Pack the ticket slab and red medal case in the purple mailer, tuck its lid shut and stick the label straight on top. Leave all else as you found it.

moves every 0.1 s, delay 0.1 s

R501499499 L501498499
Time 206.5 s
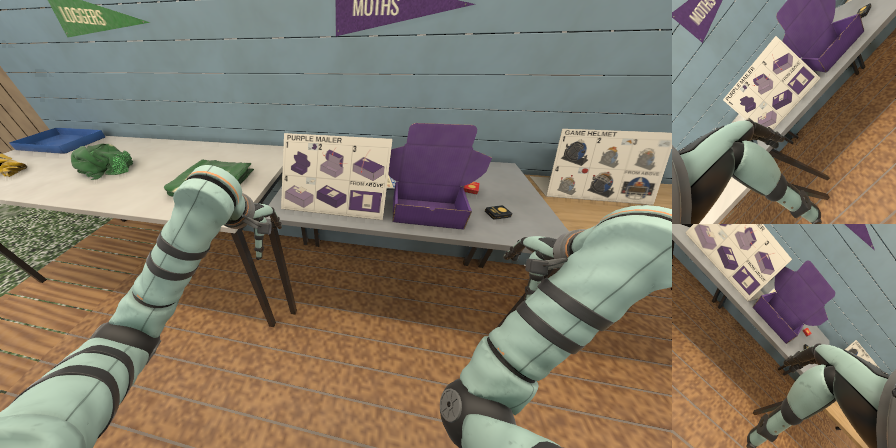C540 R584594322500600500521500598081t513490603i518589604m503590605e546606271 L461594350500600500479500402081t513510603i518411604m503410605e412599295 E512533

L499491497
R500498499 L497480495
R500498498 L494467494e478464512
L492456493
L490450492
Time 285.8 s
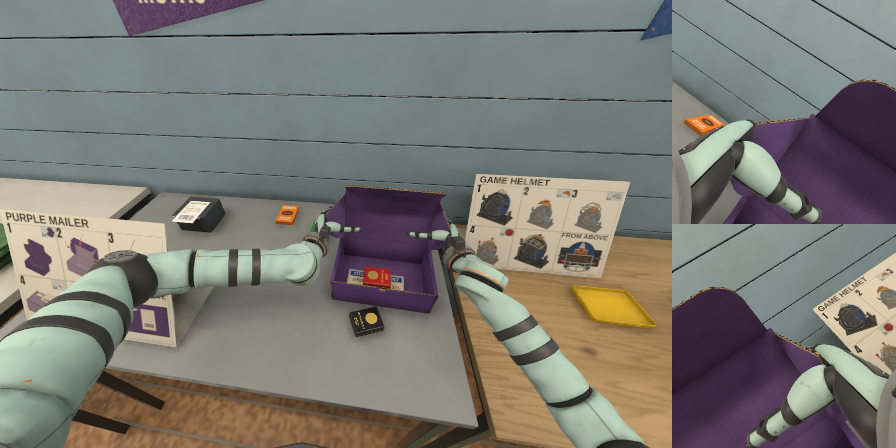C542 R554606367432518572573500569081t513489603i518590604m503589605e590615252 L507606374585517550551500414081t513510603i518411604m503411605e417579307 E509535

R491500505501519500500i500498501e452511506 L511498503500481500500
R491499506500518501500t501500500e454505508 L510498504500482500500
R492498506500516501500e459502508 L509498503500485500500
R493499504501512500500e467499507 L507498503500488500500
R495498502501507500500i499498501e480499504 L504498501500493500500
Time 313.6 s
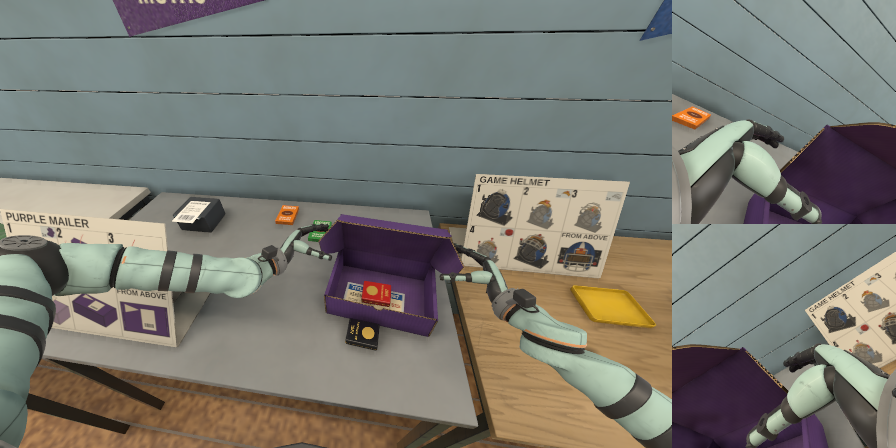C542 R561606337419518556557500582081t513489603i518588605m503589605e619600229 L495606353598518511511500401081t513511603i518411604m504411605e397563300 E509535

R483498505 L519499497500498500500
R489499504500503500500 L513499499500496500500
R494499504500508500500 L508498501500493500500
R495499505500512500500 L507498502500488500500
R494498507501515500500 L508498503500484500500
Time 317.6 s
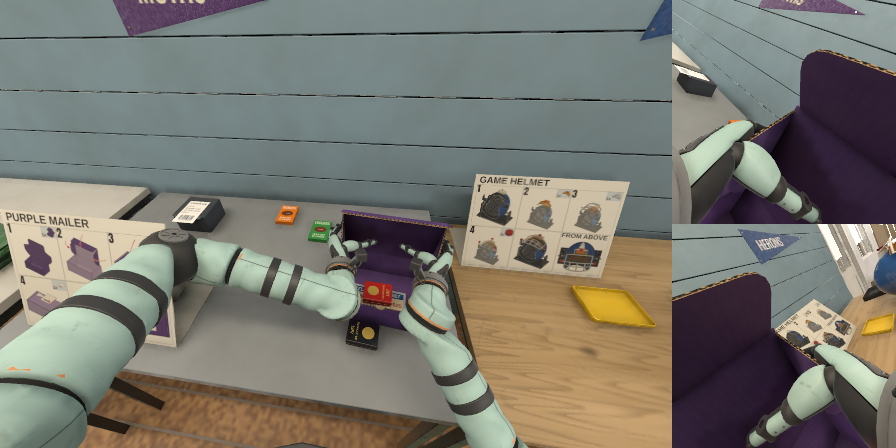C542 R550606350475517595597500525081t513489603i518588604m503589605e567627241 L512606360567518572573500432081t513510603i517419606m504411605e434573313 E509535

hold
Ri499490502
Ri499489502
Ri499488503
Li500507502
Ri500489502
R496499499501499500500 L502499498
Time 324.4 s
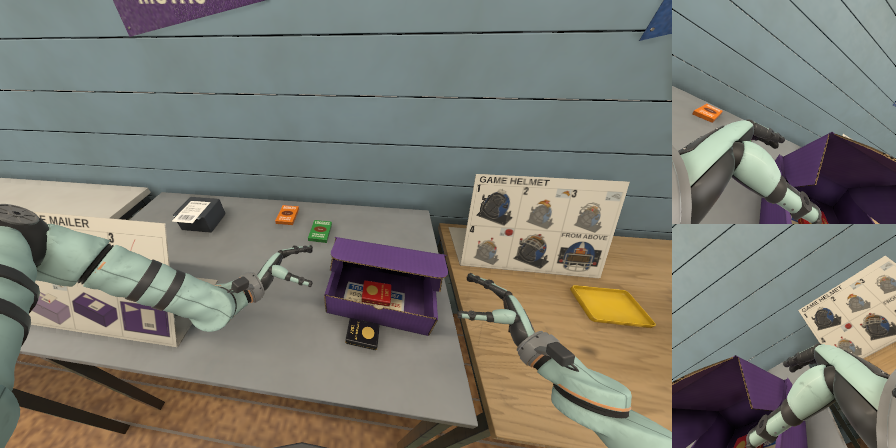C542 R567611317416519551552498586081t513489603i517587605m503589605e622596209 L482611339598518505504502400081t513510603i518413605m503411606e396550301 E509535

R505497497 L494497500499505501500e494497495
R502499498500498500500
hold
L500498499500500500500
hold
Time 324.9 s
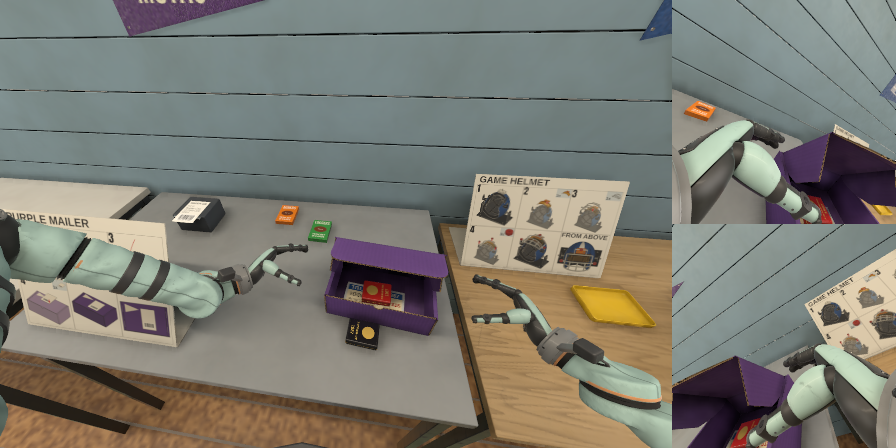C542 R570610316412521542543500590081t513489603i517587605m503589605e627589210 L479610339598520495495500400081t513510603i518413605m503411606e393547298 E509535

R499497500500501499500t500503501i500498501m500497500 L500500497500500501500
R498490502498503497500t500508501i500492500m500492500 L500504487500500504500
R497483504495505494500t500511501i500489500m500488500e511478512 L501510474500500507500
R495475505493507490500t500512501i500490500m500488500 L501515462501501510500
R495469506492508488500t500506500i500501500m500497500e514461525 L501518456501501513500e492509491
R495467507492509487500t500506500i500497500m500499500e510464527 L501517463501501516500
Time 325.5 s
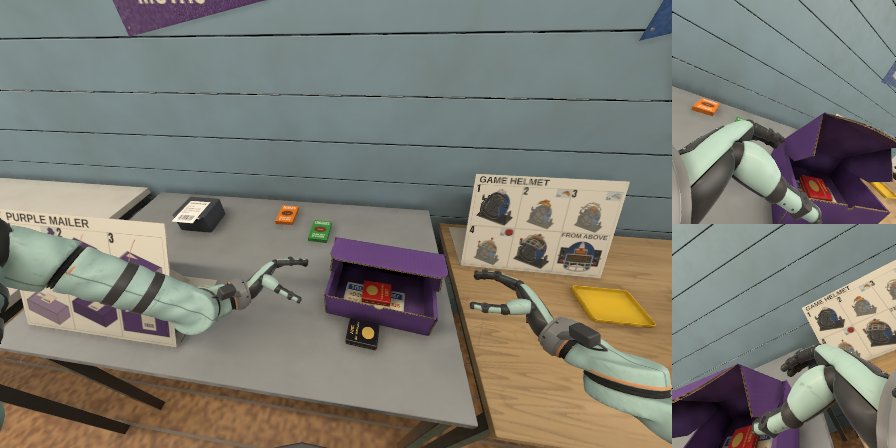C542 R569604318417531547550502587064t513500605i517576605m503578605e631579215 L479615329595530495495500400081t513510603i518413605m503411606e391548296 E509535

R494467508491509487500t499500500i500499500m500498500e506467532 L501512478501501517500e500497500
R493467508490509486500t500504500i500497500m500495500 L500501506501501517500e504485503
R491469509490508486500t500503500i500497500m500495500 L499490532501502516500e509471506
R486474510490505485500t500506500i500497500m500499500 L498484546500502514500e514468508
R481479510490501484500t500500499i501500500m500499500 L498483550501502512500
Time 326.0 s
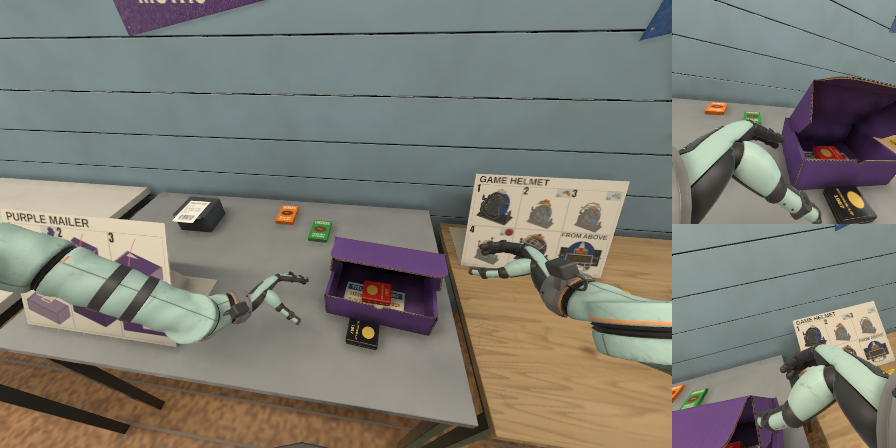C542 R566587323437559551564502577055t513506605i517574606m503573605e634563233 L479620325582558495493500400081t513510603i518413605m503411606e392543296 E509535

R475485510490496485500t500502500i500499500m500498500 L501486549502506511500
R469491509490493486500t500499500m500499500 L506491545501511509500
R467496509490491487500 L510498534501515507500
R466498509491490487500 L511504525502518506500
R465499509491490487500 L509506521502518506500
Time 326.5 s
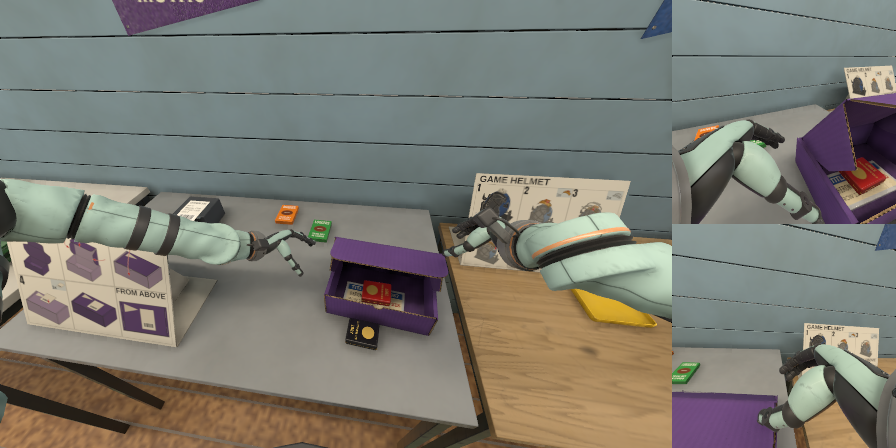C542 R552582328454582533558500581051t513508605i517572606m504572605e624559260 L481615350568572483476499403081t513510603i518413605m503411606e398539301 E509535

R465499510491490488500 L508507520501517505500
R466499509490490488500 L510507520501517504500
R467500509490490488500 L512507519501517504500
R467500509491490488500 L514506518501518504500
R467499509491490488500 L515507517502518504500
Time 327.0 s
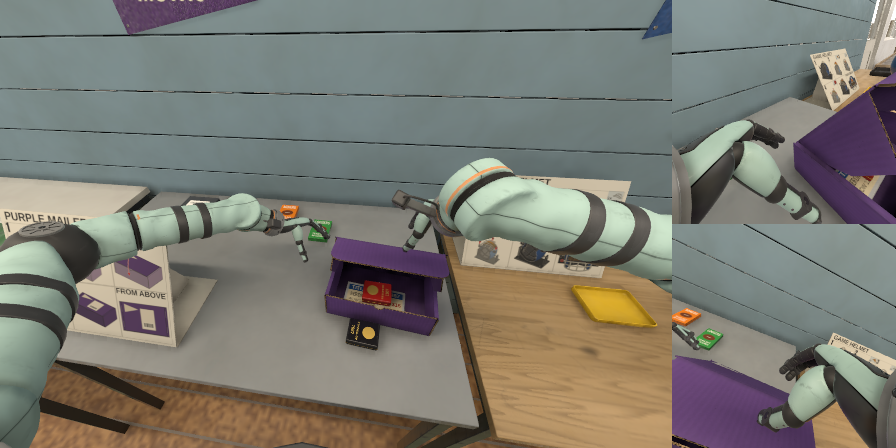C542 R534583333472596509541504591051t513508605i517572606m504572605e605553282 L487619361551578463445497417081t513510603i518413605m503411606e405563305 E509535

R467500509491490489500 L520516510502514504500e545524512
R467500508492491489500 L526524502501510503500e545525508
R473500506494493491500 L525524496
R481500504495494494500 L519520493501501501500
R490498501498497497500 L511511494
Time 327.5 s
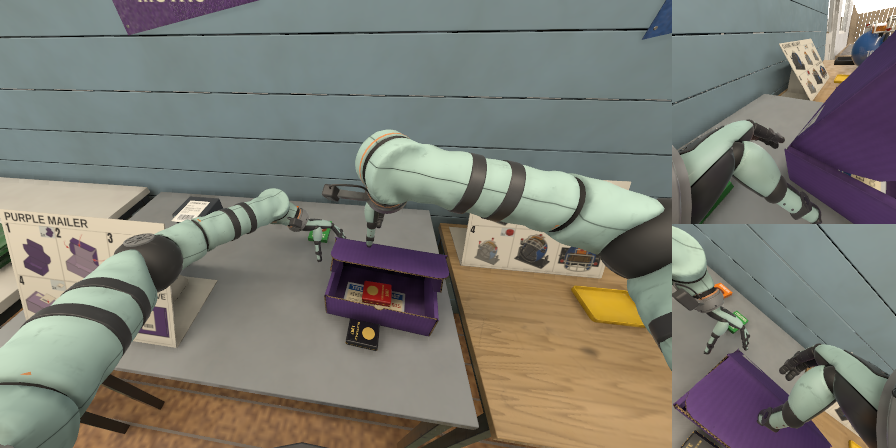C542 R516584338493599489527512596051t513508605i517572606m504572605e583547293 L498630365538580453427495432081t513510603i518413605m503411606e427575310 E509535

R498498499500499499500
hold
hold
hold
hold
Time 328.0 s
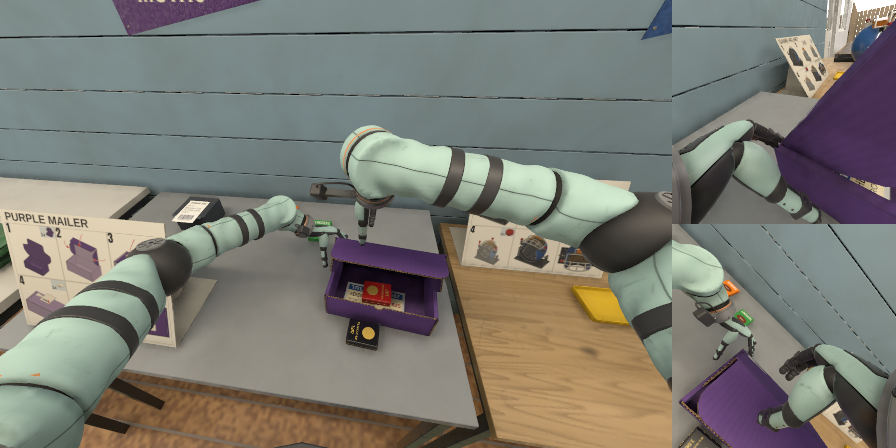C542 R514584339497599486524514596051t513508605i517572606m504572605e579546295 L500633364537581454427495432081t513510603i518413605m503411606e428577310 E509535

R500507498 L499499495
R501516497501500500500 L499499492
R501517495503500500500e503518499 L499499490
R500515493506500499500 L499499490
R499514492509500498500
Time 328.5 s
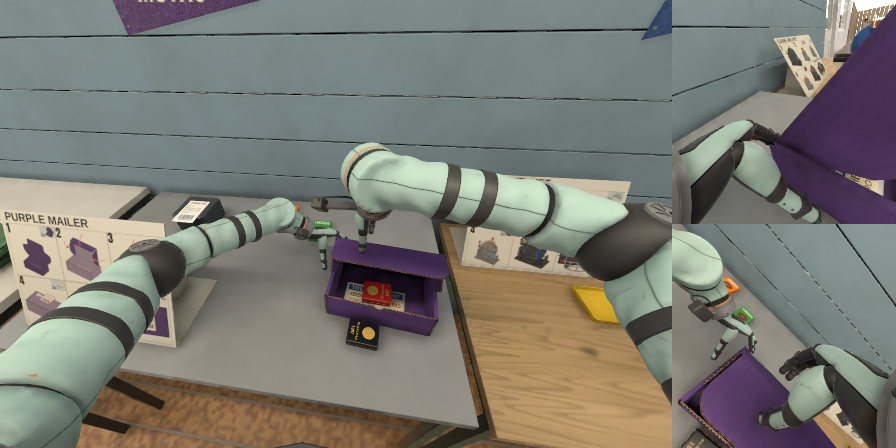C542 R514590338497599488524512596051t513508605i517572606m504572605e580551294 L500633362537581454427495432081t513510603i518413605m503411606e426577310 E509535

R498514491510500498500 Li500498499
R499514493512500497500
R500514495513500496500 L500498498500500501500i501498499
R500514497514500496500
R500515497515500497500 L500499498500500500500i501497499
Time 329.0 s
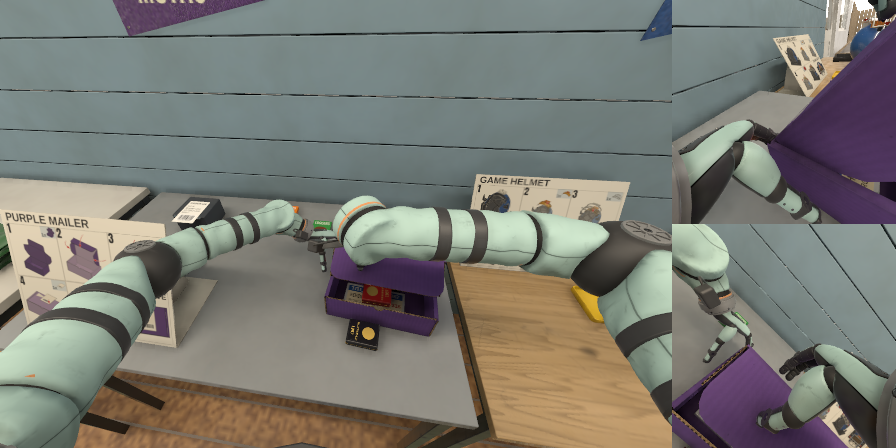C542 R514599336502600509524491597053t513506605i517571606m504572605e580556294 L499634361537581454427495432081t513510603i517412605m503411606e424576310 E509535

R500516496515500497500t500503500
R500517496514500496500
R499518496512500497500t500504500
R500518496511500498500t501505500
R500518496511501497500t501505500
